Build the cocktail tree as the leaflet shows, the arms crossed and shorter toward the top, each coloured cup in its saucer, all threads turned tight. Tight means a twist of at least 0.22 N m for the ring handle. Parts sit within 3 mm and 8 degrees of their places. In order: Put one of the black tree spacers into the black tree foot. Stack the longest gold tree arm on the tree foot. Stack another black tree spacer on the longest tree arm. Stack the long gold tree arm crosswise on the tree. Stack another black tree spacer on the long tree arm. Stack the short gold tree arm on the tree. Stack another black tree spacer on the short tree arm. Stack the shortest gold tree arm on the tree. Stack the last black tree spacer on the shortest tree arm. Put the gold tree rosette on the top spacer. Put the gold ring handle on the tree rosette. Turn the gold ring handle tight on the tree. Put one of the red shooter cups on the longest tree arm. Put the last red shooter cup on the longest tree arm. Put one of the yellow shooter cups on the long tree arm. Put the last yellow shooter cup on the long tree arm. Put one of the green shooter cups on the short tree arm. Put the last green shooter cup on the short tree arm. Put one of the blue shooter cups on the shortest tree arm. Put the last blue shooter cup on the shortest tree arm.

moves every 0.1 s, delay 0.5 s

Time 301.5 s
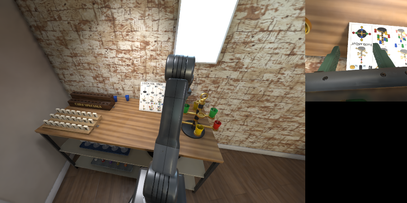C535 R564630434499597524400500498065e528532346 E509536

B501554501
B501560500
B502564501
B502568501
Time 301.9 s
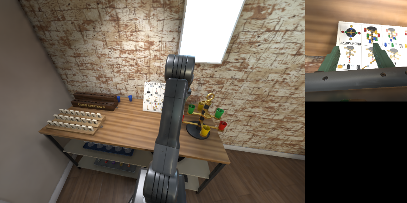C535 R564630434499597524400500498065e527531346 E509536

B502570501
B502571500
B502571501
B501570501
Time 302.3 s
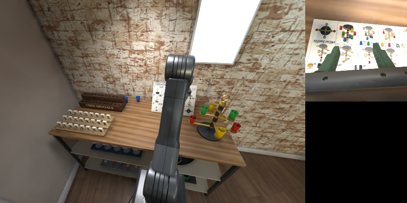C535 R564629434499597524400500498065e527531346 E509536

B501568501
B501565501
B502560501
B502555500
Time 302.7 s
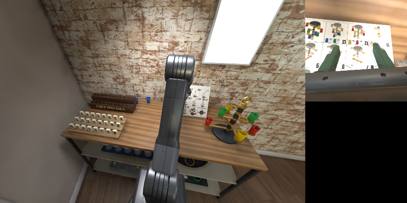C535 R564630434499597524400500498065e528531345 E509536

B501549500
B501543501
B501535501
B501527500
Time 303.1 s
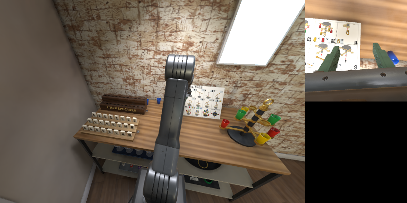C535 R565629434500597524400500498065e528531345 E509536

B500519500
B500510500
hold
hold
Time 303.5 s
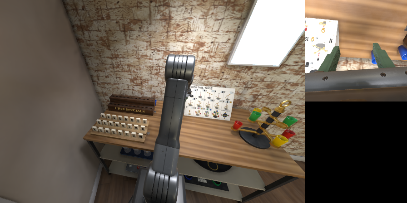C535 R565629434500597524400500498065e528531345 E509536

hold
hold
hold
R495499503
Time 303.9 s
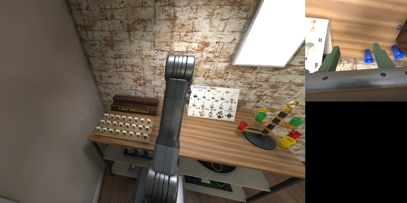C535 R565629434500597524400500498065e528531345 E509536

R490499509499501500500
R481500519498502500500
R473501528497503500500
R468502536498504500500
R465504541500505500500
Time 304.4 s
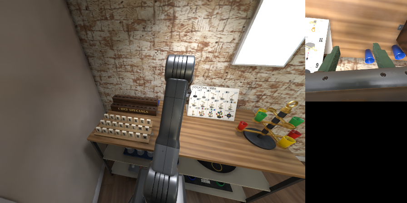C535 R564630434499597524400500498065e527532346 E509536

R464508542500506500500
R465512541498506500500
R466515539496507500500
R465518536493508501500
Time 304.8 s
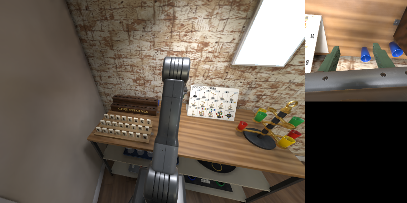C535 R554630446500598520400500502065e523537354 E509536

R464525531493506501500
R464531525493504501500
R467532518495502501500
R472531512496500501500
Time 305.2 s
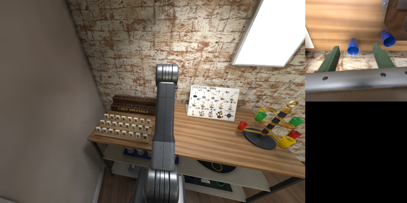C535 R539635464502599517401500512065e516550368 E509536

R481523507498499501500
R488514503499499501500
R496505500
R499501499
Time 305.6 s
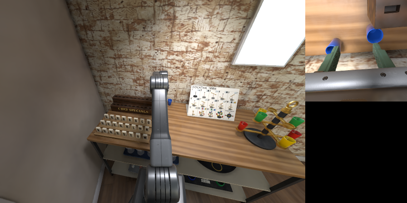C535 R524648475502600506402501519065e509571382 E509536

hold
hold
hold
R501499499
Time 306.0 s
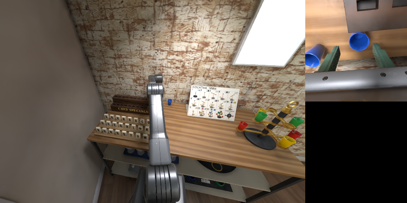C535 R518655478501600503402500518065e506579385 E509536

R502499499
hold
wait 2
R499503499
R497509499500500500492
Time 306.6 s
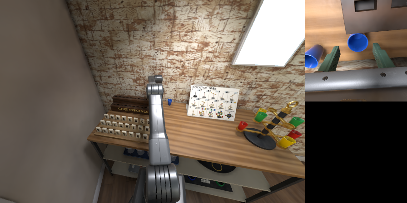C535 R518655478501600504402500518065e506579385 E509536

R497516499
R498520499
R499518499
R500512498
R500505498
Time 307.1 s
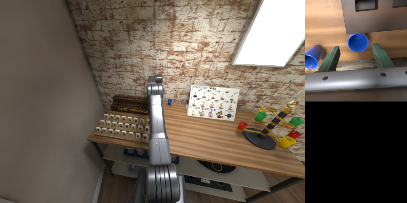C535 R517658478501600503402500518065e506579385 E509536

R500501499
hold
R500499499500500500484
hold
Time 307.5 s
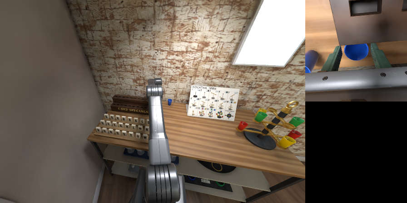C535 R517665478501600503402500518057e505582386 E509536

hold
hold
hold
hold
R501493499500500500495
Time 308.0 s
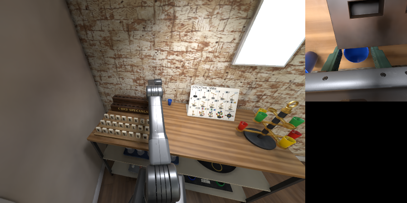C535 R517665478501600503402500518057e505582387 E509536

R501485499
R501472500501500500500
R502461501502501500500
R503450502503502500500
R504445502504502499500
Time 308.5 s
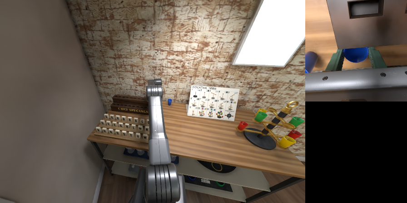C535 R517663478501600503402500518046e505582386 E509536

R506443501504501499500
R508444498504501499500
R513448490
R518454481501500500500
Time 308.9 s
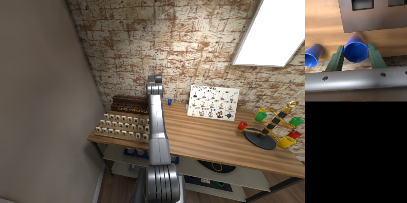C535 R517649479501600506402500519046e506576384 E509536

R524463472499498501500
R528472464498497501500
R532480458497497500500
R534484455496497500500
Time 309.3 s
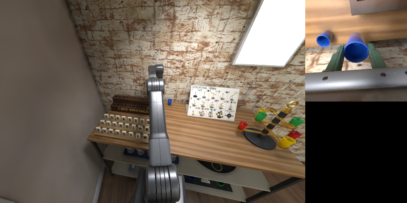C535 R521625478503599511402500521046e507566379 E509536

R535487455496497500500
R535489456497498501500
R535489456
R535489456499501500500
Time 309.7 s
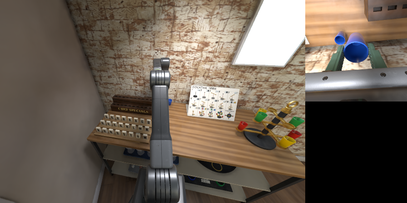C535 R534612461501600508401500517046e513550367 E509536

R536490457
R537492458499501500500
R537492458
R537492457
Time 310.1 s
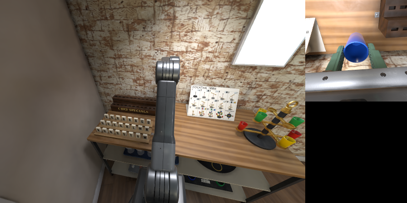C535 R549607443500600505401499515046e520537354 E509536

R537492457
R537492458499501499500
R537492458
R537492458
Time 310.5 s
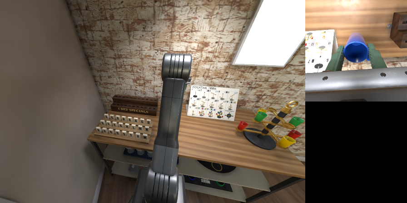C535 R563605427500600505401499516046e525529341 E509536

R537492458
R536493458
R533493462
R529494467
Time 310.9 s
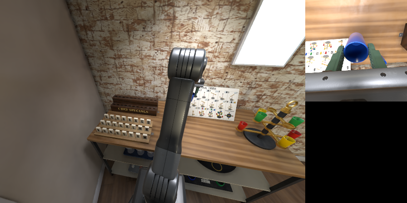C535 R579601409501600504401500517046e530524331 E509536

R521495476499500500500
R512497484
R505498493
hold
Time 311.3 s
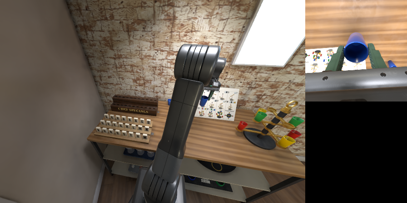C535 R595599392500600504401500517046e534521323 E509536

hold
hold
hold
hold
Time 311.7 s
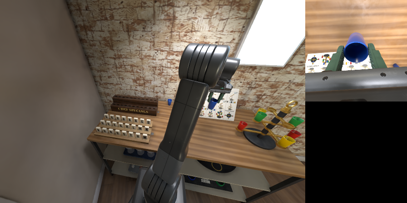C535 R602597385500600503401500517046e536521320 E509536

R498500499
R497500499
hold
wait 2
B500497500
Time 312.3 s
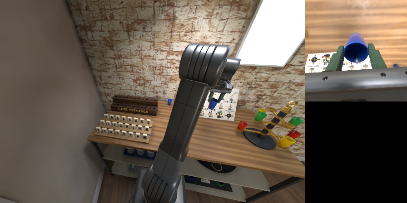C535 R601598385500600503401500517046e536521320 E509536

B500488500
B499475500
B498461500
B498451499
B498443499
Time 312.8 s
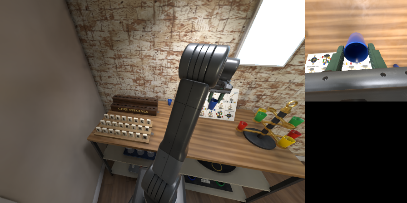C535 R601598385500600503401500517046e536520320 E509536

B498438499
B498436500
B498437500
B498442500
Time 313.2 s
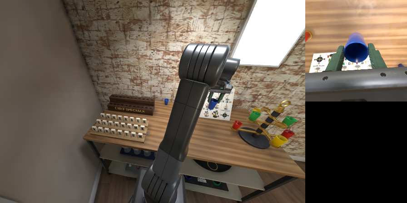C535 R601597385501600503401500517046e536520320 E509536

B498449499
B498458499
B498469500
B499482500
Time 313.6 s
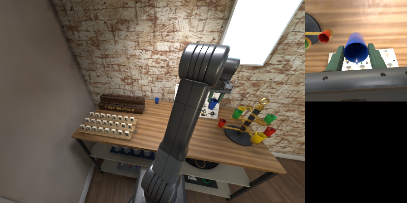C535 R601598385500600503401500517046e535520320 E509536

hold
hold
hold
hold
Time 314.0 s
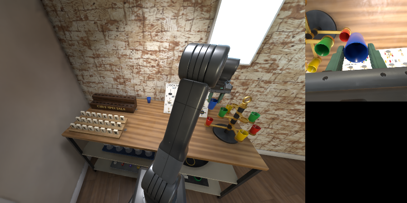C535 R601598385500600503401500517046e534520320 E509536

hold
hold
hold
R503499497
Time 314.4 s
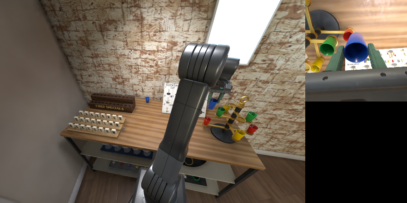C535 R601597385501600503401500517046e536520320 E509536

R510499494
R520499490
R529499486
R537499482
R543499479
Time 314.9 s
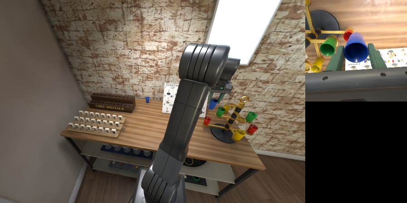C535 R602598385500600503401500517046e536521320 E509536

R545500478
R545499478500499499500
R543499479
R539501481
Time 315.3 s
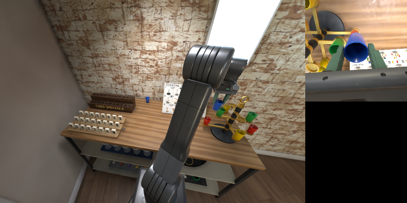C535 R614597379500600503401500517046e542523321 E509536

R530506485
R520509490
R510511495
R504510497
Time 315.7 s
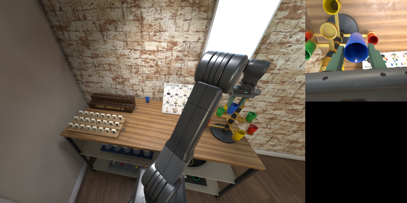C535 R631598371500600503401500516046e554528322 E509536

R500506498
hold
hold
hold
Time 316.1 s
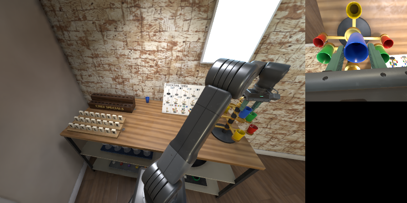C535 R643601366501600503401500516046e560531323 E509536

hold
R499499500
R499498501
hold
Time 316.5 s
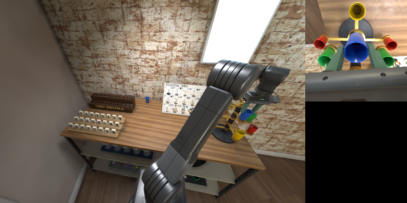C535 R644603366501600503401500516046e561532323 E509536

R499499501
R499500500
R499501500
R499503499
R499504499
R499505499
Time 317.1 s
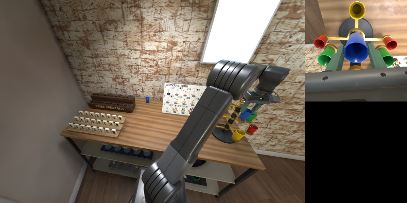C535 R644603366501600503401500516046e561532324 E509536

R498505499
R498503499
R499502499501499499517
hold
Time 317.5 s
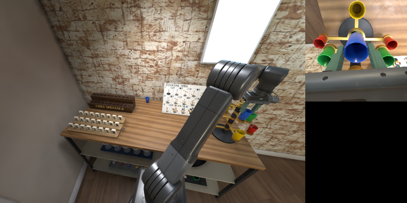C535 R644604367501600503401500516046e561532324 E509536

R499499499500500500500
hold
hold
hold
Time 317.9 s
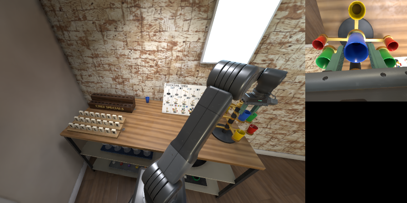C535 R644606367501600503401500516046e561532324 E509536

hold
hold
R498493499
R498486500
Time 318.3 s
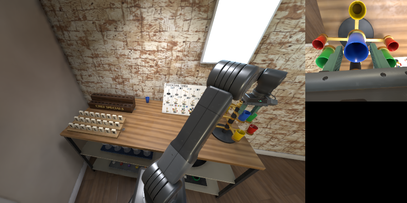C535 R644607367501600503401501515063e561532324 E509536

R495480501
R489478503
R478481509500499500500
R466487515
R456494520501499500500
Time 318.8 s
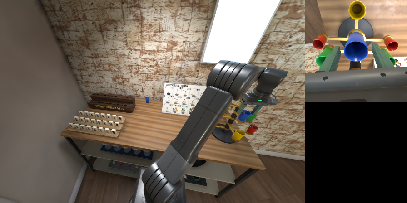C535 R644603367501600503401501515063e561532323 E509536

R451498522502499500500
R448503523502499500500
R448506523502499500500
R448507523503500500500
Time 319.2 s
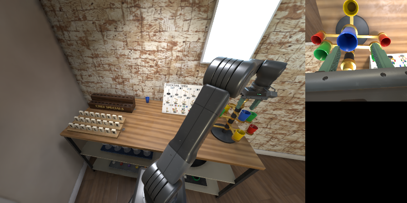C535 R635597371501600503401500514063e554528323 E509536

R449508522503500500500
R448509522503500500500
R448510522503501500500
R449511522503501500500
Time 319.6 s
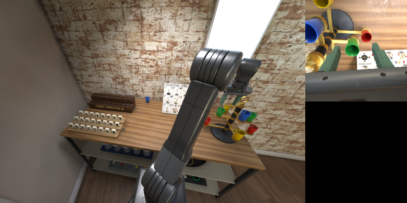C535 R614598381501600506401501513063e542522321 E509536

R449511523503500500500
R449511523504500500500
R449511522504500500500
R451512523503501500500
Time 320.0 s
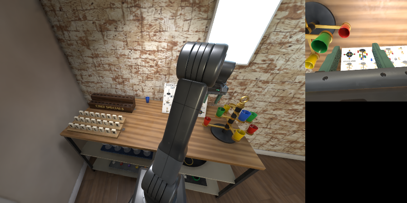C535 R592602391502599510401501514063e531519318 E509536

R452513525503501500500
R453514528504500500500
R455514530504500500500
R457516531503500500500
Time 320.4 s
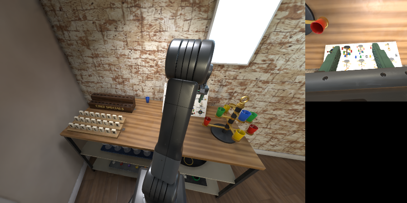C535 R571607401503599515401501514063e524518318 E509536

R458518533504500500500
R460518536504500500500
R463518537504500499500
R465519539504499499500
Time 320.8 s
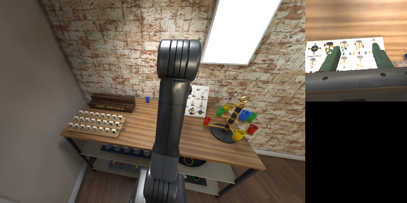C535 R551613413503598519401501515063e518519323 E509536

R466519539504499500500
R467520540504500500500
R469520541504500500500
R471521542504499500500
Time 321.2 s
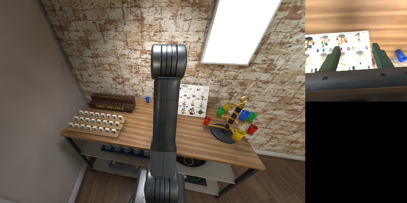C535 R532623430505597525401501515063e513523334 E509536

R472521543505499500500
R472521543505499500500
R472520543504500500500
R472520543504500500500
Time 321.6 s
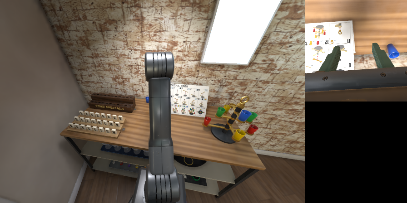C535 R519630446505596529401501515063e507532348 E509536

R472520543504500500500
R472520543504500499500
R474520543503500499500
R476518540503500500500
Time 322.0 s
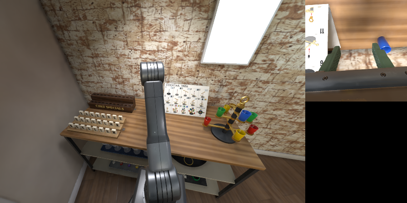C535 R505641467505594535401500514063e500544362 E509536

R480515535
R486509525502500500500
R491505515
R497501506
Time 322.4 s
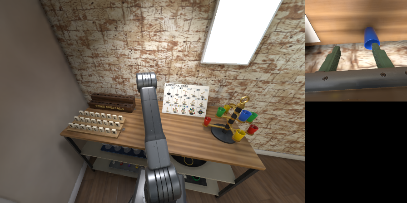C535 R495649484506592538401501514063e493562375 E509536

hold
R501498499
hold
hold
